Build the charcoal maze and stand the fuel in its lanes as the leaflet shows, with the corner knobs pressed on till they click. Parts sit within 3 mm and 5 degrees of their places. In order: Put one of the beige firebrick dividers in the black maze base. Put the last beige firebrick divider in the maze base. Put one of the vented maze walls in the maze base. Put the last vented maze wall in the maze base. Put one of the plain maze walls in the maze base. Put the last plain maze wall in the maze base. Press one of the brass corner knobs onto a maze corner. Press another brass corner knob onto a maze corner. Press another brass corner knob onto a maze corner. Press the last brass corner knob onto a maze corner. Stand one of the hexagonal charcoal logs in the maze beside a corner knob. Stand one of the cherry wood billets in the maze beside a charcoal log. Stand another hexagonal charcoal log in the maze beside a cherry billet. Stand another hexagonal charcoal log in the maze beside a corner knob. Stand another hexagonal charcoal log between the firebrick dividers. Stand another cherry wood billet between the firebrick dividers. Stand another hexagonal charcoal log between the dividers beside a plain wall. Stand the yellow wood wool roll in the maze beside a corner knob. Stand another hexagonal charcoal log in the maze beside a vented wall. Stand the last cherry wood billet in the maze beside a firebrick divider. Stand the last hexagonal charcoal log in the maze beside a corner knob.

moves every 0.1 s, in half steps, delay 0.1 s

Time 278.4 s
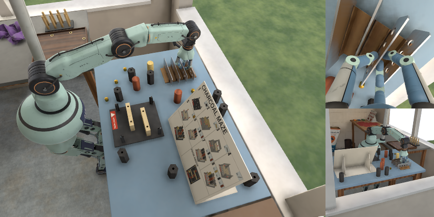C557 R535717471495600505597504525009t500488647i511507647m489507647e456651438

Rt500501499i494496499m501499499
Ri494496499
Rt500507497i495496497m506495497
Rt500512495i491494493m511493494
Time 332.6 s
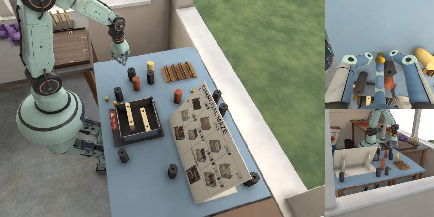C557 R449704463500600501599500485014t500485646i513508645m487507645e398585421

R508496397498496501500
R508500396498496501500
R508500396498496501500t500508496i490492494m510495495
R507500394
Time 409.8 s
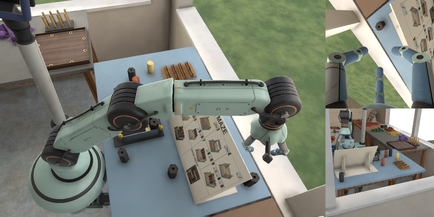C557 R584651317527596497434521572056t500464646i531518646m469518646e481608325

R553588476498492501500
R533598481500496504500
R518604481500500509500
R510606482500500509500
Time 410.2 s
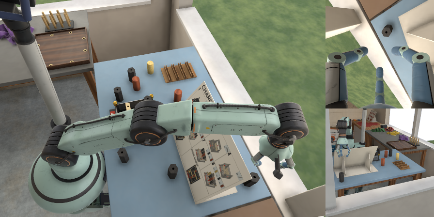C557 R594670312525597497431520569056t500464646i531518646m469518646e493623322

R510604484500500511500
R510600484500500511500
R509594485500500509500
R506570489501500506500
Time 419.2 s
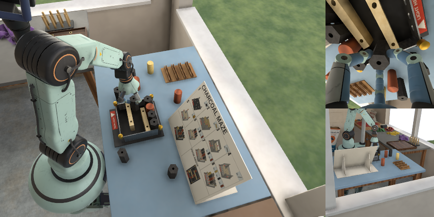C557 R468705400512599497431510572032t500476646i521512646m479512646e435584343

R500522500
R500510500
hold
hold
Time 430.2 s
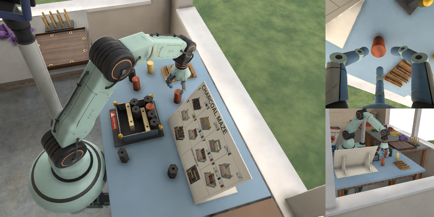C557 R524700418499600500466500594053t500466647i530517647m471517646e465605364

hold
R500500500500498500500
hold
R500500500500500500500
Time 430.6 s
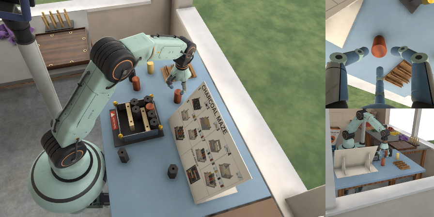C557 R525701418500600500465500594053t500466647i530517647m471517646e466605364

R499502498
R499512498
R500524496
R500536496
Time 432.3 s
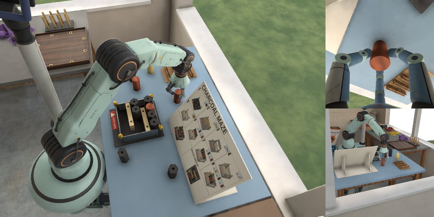C557 R525712417500600500466500594037t500474646i523513646m477513646e468608366

R500484500i488493495
R500464500
R497436499
R493414494
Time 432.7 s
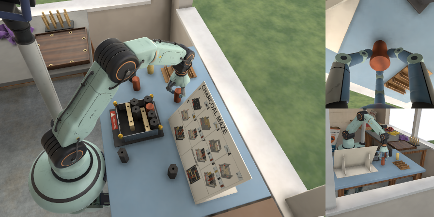C557 R525709417500600500466500594036t500474646i523513646m477513646e467607365

R476412480
R459420468500498500500
R439440453
R425462442500496500500
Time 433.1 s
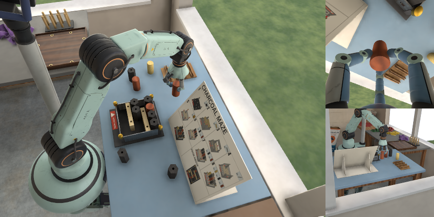C557 R520691413501600501465500594036t500474646i523513646m477513646e459598358

R419478438
R418488436499496503500
R417492434
R416492435499498503500
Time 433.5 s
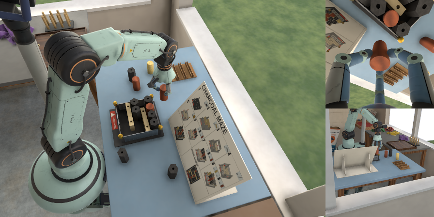C557 R503685400501600501463500593036t500474646i523513646m477513646e445587345

R416490435500496500500
R417492434
R422494439498496501500
R432498447
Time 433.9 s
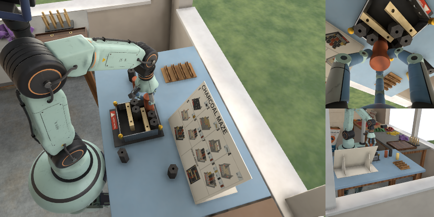C557 R485684386502600502461499592036t500474646i523513646m477513646e429581331

R455510463499498503500
R476520480
R491516495
hold
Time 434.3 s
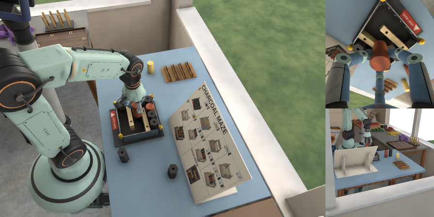C557 R474685378501600501460499591036t500474646i523513646m477513646e421580323

R500502500
hold
hold
R500502500498500501500
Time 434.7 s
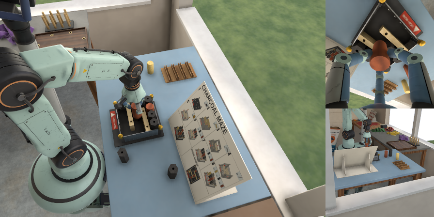C557 R474686378501600501460499591036t500474646i523513646m477513646e422580324

R500506500497500499500
R500516500
R500524500
R500536500
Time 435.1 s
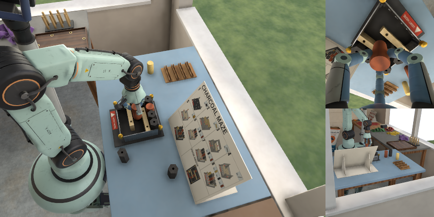C557 R474689378501600500460501591036t500474646i523513646m477513646e423580325

R500544500
R500554500i489492495
R498558501
R497558499
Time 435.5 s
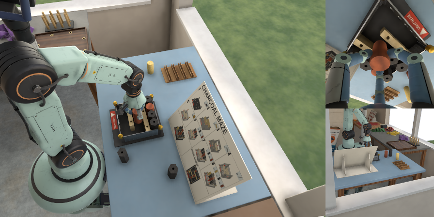C557 R474699378501600500459501591036t500474646i523513646m478513646e427581329

R499552498
R500540500
R500524500
R500510500
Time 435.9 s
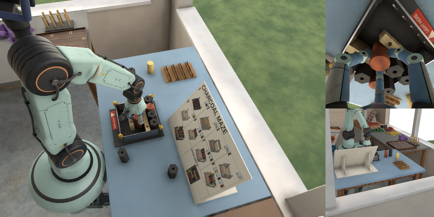C557 R474710378501600500460501591036t500474646i523512646m478513646e434582335

hold
R500500500
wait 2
R500502500
R500504500498500501500t500507497i491495496m508495497
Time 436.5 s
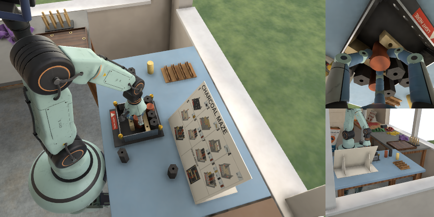C557 R474710378501600500460501591036t500474646i523512646m478513646e435583336

R503504501t500503499i497498499m503498499
Rt500499500i501500500m499501500
Rt500497500i503501500m497502500
Rt500495500i504502500m496502500
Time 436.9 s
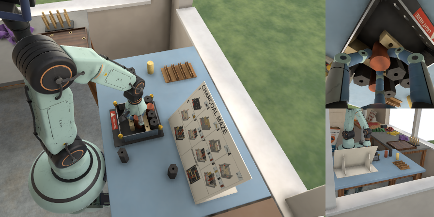C557 R474711378501600499460501591039t500473646i524513646m477514646e436583337

hold
hold
Rt500499500i501501500
R500496500t500499500i500501500m499501500
R500484500i500501500
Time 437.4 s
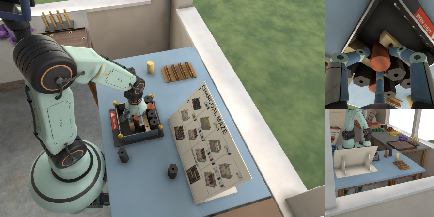C557 R474711378501600499460501591047t500469646i528515646m473515646e436583337

R498468501
R498448505500502500500
R498438514500504500500t500496500i503502500m496502500
R493452543500510500500
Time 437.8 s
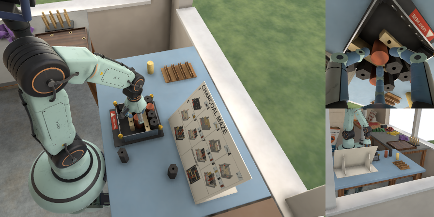C557 R474704378501600499460501592048t500468646i528516646m473516646e431582333

R487476572500518500500i503502500
R484494591501522502500
R483500598501526502500
R482502600500526500500
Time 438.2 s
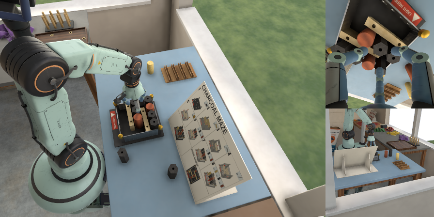C557 R472697392501600499471501596056t500464646i531518646m469518646e433582336

R483502602502526499500
R483504602503526501500
R481504603503526501500
R481502603503526501500
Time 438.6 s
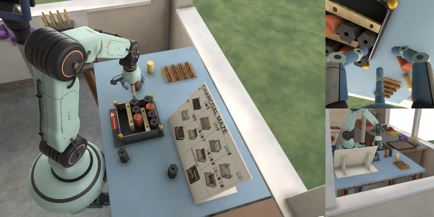C557 R468698414500600499490501600056t500464646i531518646m469518646e438586349

R482502600502526499500
R482504600502526499500
R482504600503526501500
R483504593503524501500
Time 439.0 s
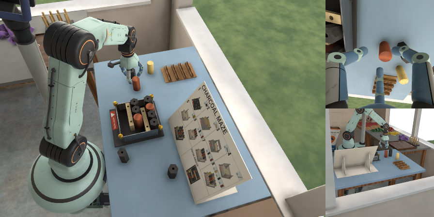C557 R463698436500600499510501599056t500464646i531518646m469518646e441592365

R485506584502522499500
R491516557502514499500
R495526528502506499500
R498518510
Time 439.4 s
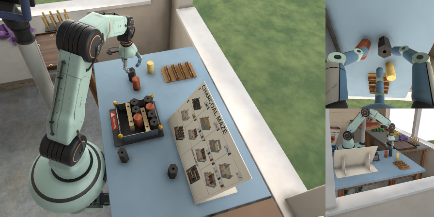C557 R460700453500600499525501597056t500464646i531518646m469518646e441600378

R500506500
hold
hold
R500512500503502501500
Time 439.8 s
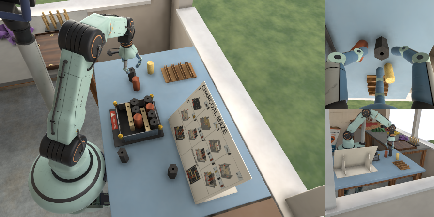C557 R460702454500600500526500597056t500464646i531518646m469518646e441601379

R500524500
R500534500
R500538500
R501534502
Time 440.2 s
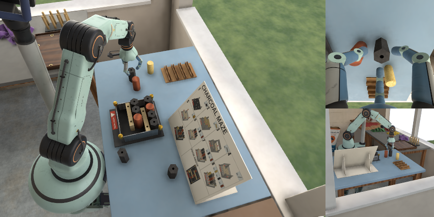C557 R460706454500600501527500596056t500464646i531518646m469518646e442602380

R502528499t500505500i495497500m504497500
R502516499t500511500i490494500m510494500
Rt500511500i490494500
Rt500510500i491495500m510495500
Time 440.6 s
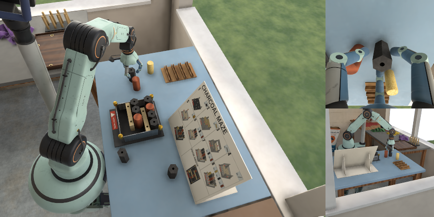C557 R460712454500600501527500596047t500469646i527515646m472516646e443604383

Rt500499499i497499498m502500499
Rt500501498i493497496m506497497
Rt500505496i488494494m511495494
Rm511495495
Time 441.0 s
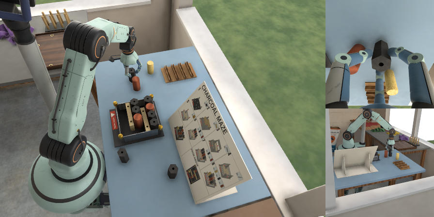C557 R460712454500600501527499596039t500474646i525513646m475513647e443604383

R500496500t500505498i489496496
R500482500t500504499
R500460500
R500432500
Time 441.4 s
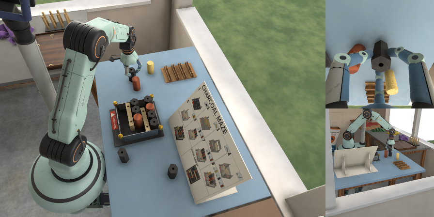C557 R460711454500600501527499596037t500476645i524512646m476512646e443603382

R501410497500502500500
R502400481500510500500
R507404462500522500500
R511428433498536501500
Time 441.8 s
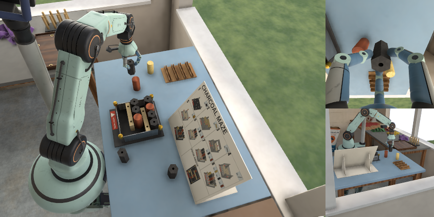C557 R461693452500600501530499595037t500475645i524512646m476512646e440597375

R516456409498546501500
R519480397498552501500i488496496
R517494393500556500500m510497497
R518500391498558501500
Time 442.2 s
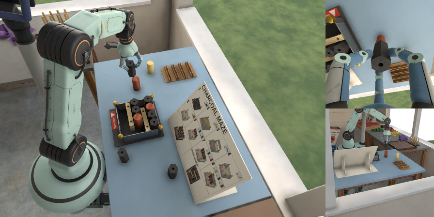C557 R464682435500600501558499581037t500475645i524512646m476512646e438588358

R518498391498558501500
R519498392498556501500m511497496
R519500392498556501500
R519500392497556499500
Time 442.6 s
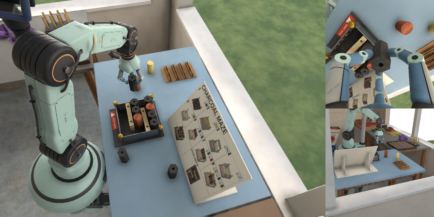C557 R468682411499600502587500549037t500476645i524512646m475512646e434583340

R520500390497556499500
R519498392498556501500
R519500392498556501500i489497496
R519500397497554499500
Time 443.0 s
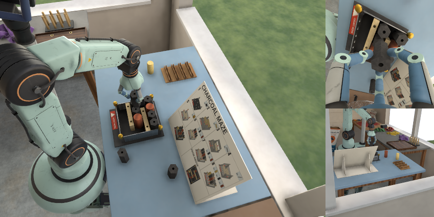C557 R472682388500600502600500509036t500476645i524512646m476513646e425580326

R516502409496548500500
R511514438496532500500
R507524468497516499500
R504518489498506501500
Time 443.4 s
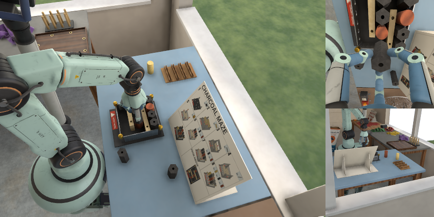C557 R475684369500600501597501475036t500476645i524512646m476513646e416580321

R501506497
hold
R500500500499500498500
hold
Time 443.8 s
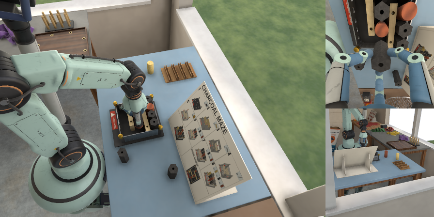C557 R475686367499600501596501472036t500476645i524512646m476513646e416580322

hold
R502502499499500503500
R504506500500502504500
R504516500
